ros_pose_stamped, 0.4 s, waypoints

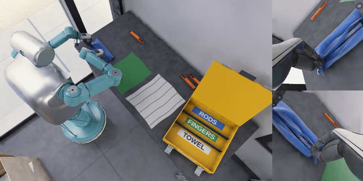R 460 -9 54, -1 0 -100, 99 -11 -1, 0, tips 16 48 121, 27 52 124, 4 53 124. L 506 172 50, -4 1 -100, -96 28 4, 0, tips 15 -45 124, 22 -49 125, 5 -45 125. Base. Camera 35 -796 1339, 27 28 -92, 63 -77 -4
right_pose: {position: {x: 0.4604, y: -0.0088, z: 0.0537}, orientation: {x: -0.747, y: -0.665, z: 0.003, w: 0.001}}
right_gripper: {position: 0.0000}
right_thumb: {thumb_x: 0.0158, thumb_y: 0.0480, thumb_z: 0.1215}
right_index: {index_x: 0.0266, index_y: 0.0518, index_z: 0.1241}
right_middle: {middle_x: 0.0035, middle_y: 0.0525, middle_z: 0.1238}
left_pose: {position: {x: 0.5062, y: 0.1721, z: 0.0500}, orientation: {x: 0.600, y: -0.800, z: -0.014, w: 0.011}}
left_gripper: {position: 0.0000}
left_thumb: {thumb_x: 0.0145, thumb_y: -0.0448, thumb_z: 0.1238}
left_index: {index_x: 0.0219, index_y: -0.0492, index_z: 0.1252}
left_middle: {middle_x: 0.0046, middle_y: -0.0451, middle_z: 0.1246}
base: {forward: 0.0000, left: 0.0000, turn_left: 0.000}

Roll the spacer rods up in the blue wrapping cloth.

right_pose: {position: {x: 0.4766, y: -0.0137, z: 0.0646}, orientation: {x: -0.747, y: -0.665, z: 0.006, w: 0.009}}
right_thumb: {thumb_x: 0.0188, thumb_y: 0.0677, thumb_z: 0.1106}
right_index: {index_x: 0.0199, index_y: 0.0379, index_z: 0.1170}
right_middle: {middle_x: 0.0045, middle_y: 0.0464, middle_z: 0.1205}
left_pose: {position: {x: 0.5222, y: 0.1714, z: 0.0641}, orientation: {x: 0.604, y: -0.797, z: -0.014, w: 0.007}}
left_thumb: {thumb_x: 0.0189, thumb_y: -0.0721, thumb_z: 0.1100}
left_index: {index_x: 0.0187, index_y: -0.0304, index_z: 0.1156}
left_middle: {middle_x: 0.0051, middle_y: -0.0368, middle_z: 0.1197}
base: {forward: 0.0001, left: 0.0000, turn_left: 0.000}
